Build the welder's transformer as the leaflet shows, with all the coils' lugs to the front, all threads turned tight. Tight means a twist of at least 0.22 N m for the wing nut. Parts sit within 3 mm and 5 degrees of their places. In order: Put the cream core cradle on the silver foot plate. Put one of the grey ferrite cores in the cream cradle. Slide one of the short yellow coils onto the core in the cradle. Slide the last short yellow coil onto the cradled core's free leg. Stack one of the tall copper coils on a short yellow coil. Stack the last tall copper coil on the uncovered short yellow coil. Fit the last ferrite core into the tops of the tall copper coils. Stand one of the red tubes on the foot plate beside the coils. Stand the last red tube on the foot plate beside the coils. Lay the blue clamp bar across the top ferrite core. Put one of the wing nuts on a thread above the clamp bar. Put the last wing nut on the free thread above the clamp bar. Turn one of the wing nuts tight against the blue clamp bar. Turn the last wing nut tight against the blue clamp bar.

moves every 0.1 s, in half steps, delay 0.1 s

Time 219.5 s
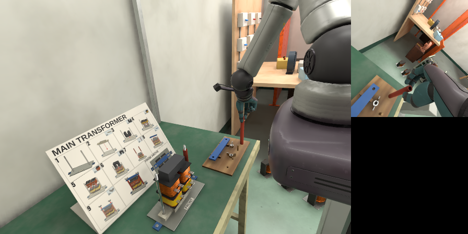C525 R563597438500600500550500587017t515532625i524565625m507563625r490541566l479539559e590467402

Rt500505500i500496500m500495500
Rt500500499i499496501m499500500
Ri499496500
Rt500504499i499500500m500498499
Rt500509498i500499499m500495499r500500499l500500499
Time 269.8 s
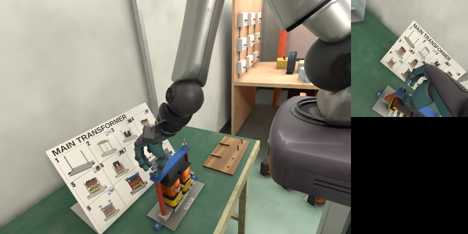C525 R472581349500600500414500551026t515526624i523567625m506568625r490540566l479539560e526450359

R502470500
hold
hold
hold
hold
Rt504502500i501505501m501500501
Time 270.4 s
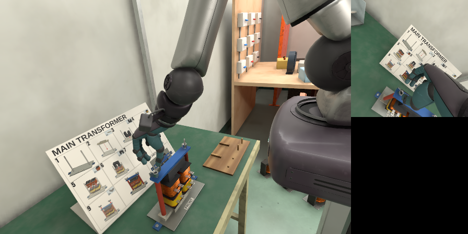C525 R472576349500600500414500551026t515526624i523567625m506568625r490540566l479539560e532445355

Rt527513498i502523501m501514504r500499505l500500501
Rt546533486i503550492m500540503r498509534l500500513
Rt547551469i502561480m499568489r494551554l492522540
Rt523559457i501551473m498563480r493595532l482564537
Rt494551460i500529479m498545475r494595498l480577515
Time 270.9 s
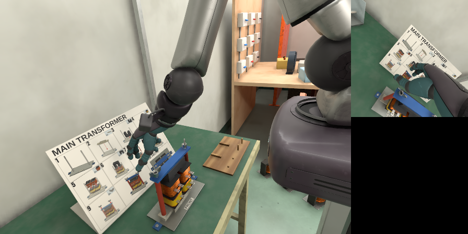C525 R472576349500600500414500551043t567564606i527623615m506621625r486564614l477546589e532445355

Rt486530476r498559477l486563487
Rt492511491i499500501m499507494r500516489l495528484
Rt498494505i493477519m499479514r500496503l499508493
Rt495478513i490445529m499431519r502456520l503482512
Rt484464513i492420522m501401487r505413502l512438511
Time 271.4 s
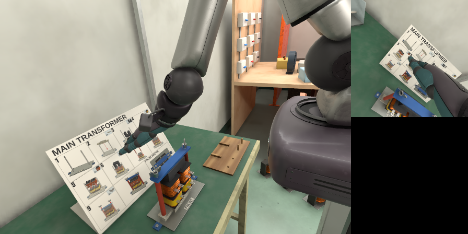C525 R472576349500600500414500551020t557600579i522630611m504639615r483637605l459620588e532445355

Rt472455503i497430508m502418458r507411465l518422483
Rt472462494m502460455r506443450l514442461
Rm501491477l510477464
Rt489488495i500495499
Rt496497498i500496499m501500495r500500494l501499494
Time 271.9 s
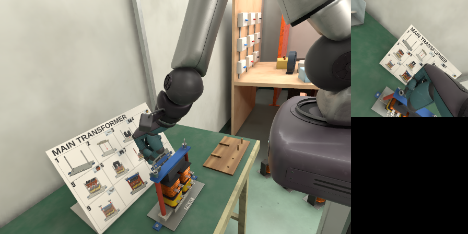C525 R472576349500600500414500551000t525547582i517551625m506544579r490540571l477539565e532445355

R502500504500490500500t498498499i500498500l500500496
R499502510500470500500t499499499i500498500m500500497
R494504518500444500500e519510562
R492508523500416500500t499499500l500500499e529522603
R494518528500410500500e533538631
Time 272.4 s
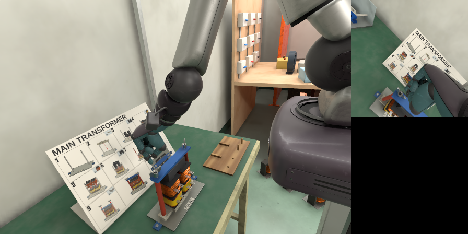C525 R471576351500600500406500535000t522545580i517547624m506544575r490540566l478538560e533445358

R500534526500424500500
R504544520500448500500
R509542513
R515532507498486502500
R528518504
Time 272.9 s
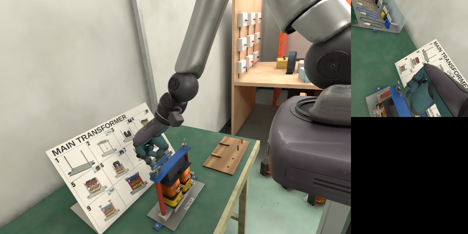C525 R471583355501600500400501495000t521544580i517548624m506544575r490540566l478538560e536454379

R539508495
R541502486500500500500
R535500471
R522500460i500502501
R506500454i500502501
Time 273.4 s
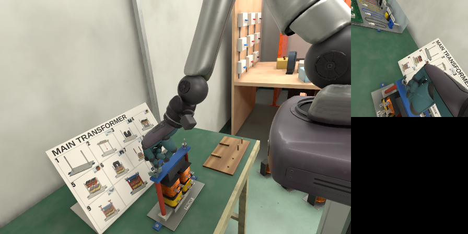C525 R477585353500600500400500494000t521544580i517550625m506544575r490540566l478538560e538456383

R490500455i500500501
R475502464i500497499
R462502475i501497499
R457502492i500498500
R457500512i500499500
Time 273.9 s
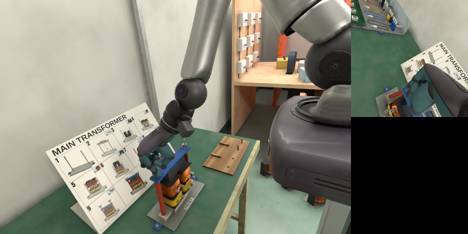C525 R474585346500600500400500494000t521544580i518544623m506544575r490540566l478538560e533456379

R467498529i499502501
R480498540
R498498546i499504501
R514498545i499505502
R529500539
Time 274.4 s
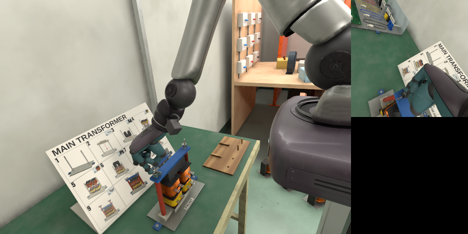C525 R469585351500600500400500494000t521543580i518545624m506544575r490540566l478538560e532456379

R542500524i499504501
R548500506
R545500488
R537500473i500502500
R524498460
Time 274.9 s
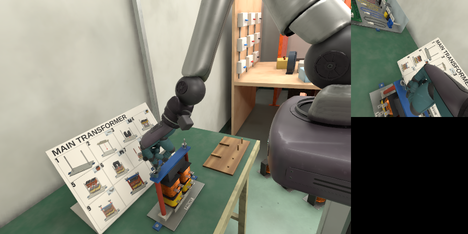C525 R475585354500600500400500494000t521544580i517549625m506544575r490540566l478538560e537456383

R506498454e479500482
R490498455i500501500e470502477
R475500464
R462500477
R456500494i499503501
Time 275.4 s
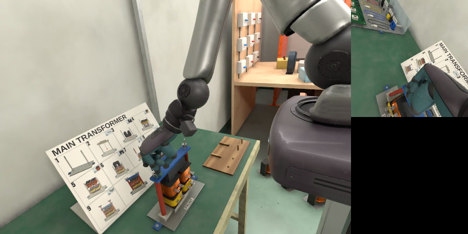C525 R475585347500600500400500494000t521543580i518545624m506544575r490540566l478538560e534456380

R457500512
R465498529
R478498540
R496498546i499505502
R514498545i499505502
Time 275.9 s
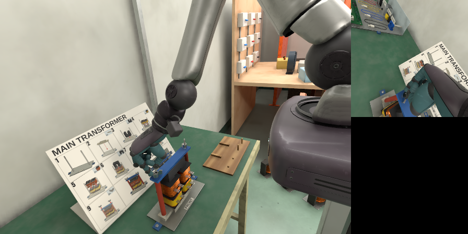C525 R469586350501600500400501494000t521543580i518545624m506544575r490540566l478538560e531457379

R529498537i499505502
R540498524
R546500506
R543500488i500497499
R537500473i501495499
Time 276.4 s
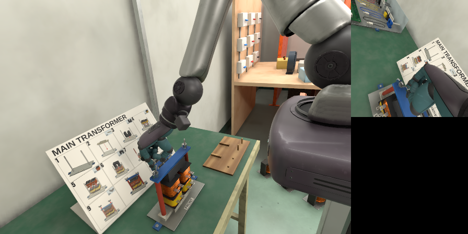C525 R474585355500600500400500494000t521544580i516555626m506544575r490540566l478538560e537457384

R522500460i501493498
R506500454
R490500453
R475500462i500498499
R462498477
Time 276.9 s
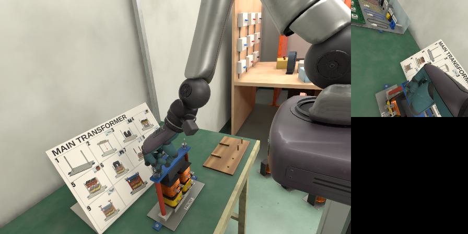C525 R476586348500600500400500494000t521544580i518545624m506544575r490540566l478538560e535456382

R456498494i500501500
R457498512i500501501
R465500527
R478498540
R496498546i499506502
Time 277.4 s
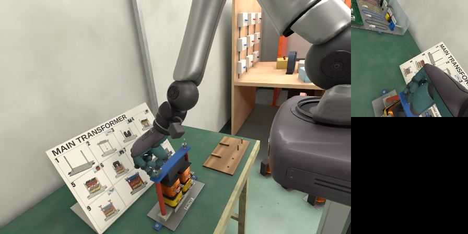C525 R469586348501600500400501493000t521543581i519540622m506544575r490540566l478538560e531457378

R514498547i498508503
R529500541i498510504
R540502530i498509504
R546502506i499504501e530504527
R543500486i499502500
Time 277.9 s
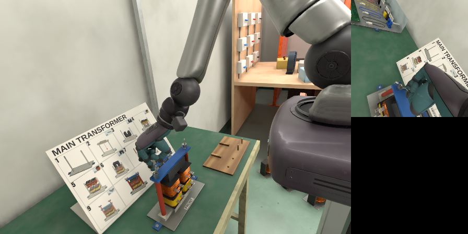C525 R472586355500600500400500494000t521544580i517552626m506544575r490540566l478538560e535457383

R536498477i500501500
R524498480
hold
Ri499500500
hold
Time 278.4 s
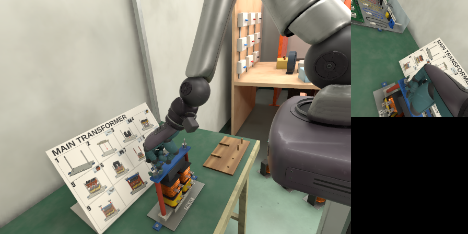C525 R477586352500600500400500494000t521544580i517551625m506544575r490540566l478538560e538457385

Ri500499500
Ri500498499
R501500492i500497499
R500500478
R495500465i500497499
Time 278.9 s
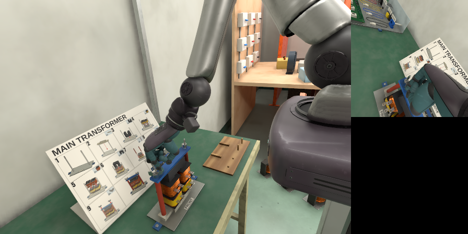C525 R477586352500600500400500494000t521544580i517550625m506544575r490540566l478538560e538457385

R483500460i500499500
R473500465i500497499
R460500478i499500500
R456500494i500501500
R457498512i499503501
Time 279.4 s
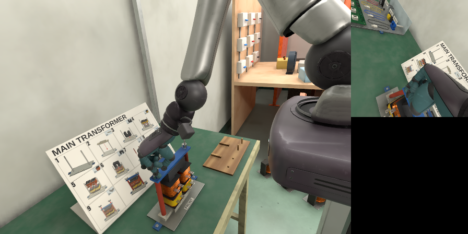C525 R474586346500600500400500494000t521544580i518543623m506544575r490540566l478538560e533457380

R467498527i499506502
R481498538i498508503
R496498544i498508503
R510498541
R523498532i499504501
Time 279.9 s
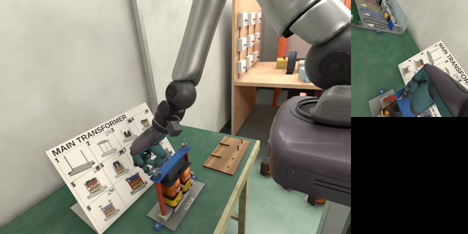C525 R469586351501600500400501494000t521544580i517549625m506544575r490540566l478538560e532458380

R528498521
R531500513500512500500i500499499
R532500507500534500500
R532500501500558500500e477486464
R535500495500576500500e463486447
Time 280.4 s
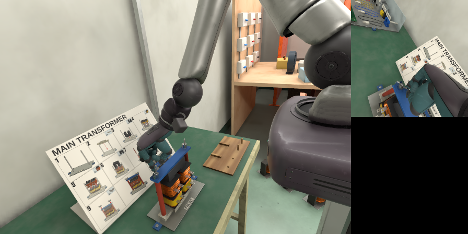C525 R473586354500600500400500502000t521544580i516553626m506544575r490540566l478538560e535457383

R535500489500588500500i501495499e451490439
R537500485502592498500e444496433
R536502479502594498500i501493498
R532502475500594498500i501488497
R530504475500582498500i502483496
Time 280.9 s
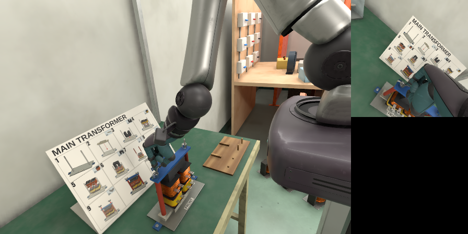C525 R476586352499600500417499555000t521544580i515564628m506544575r490540566l478538560e527455373

R526504480500556496500i502479495
Ri503476494
Ri503474493
Ri504472492
R519504492i504470491
